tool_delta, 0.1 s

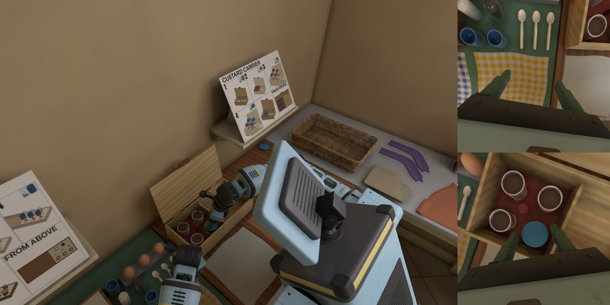R -81 1045 765, -37 93 6, 12 -1 99, 66. L -145 992 485, -13 98 17, 79 0 62, 91. Base. Camera 1141, 0 65 76, 100 0 0

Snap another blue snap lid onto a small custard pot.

R502509479500501500506 L500500500 B500500500
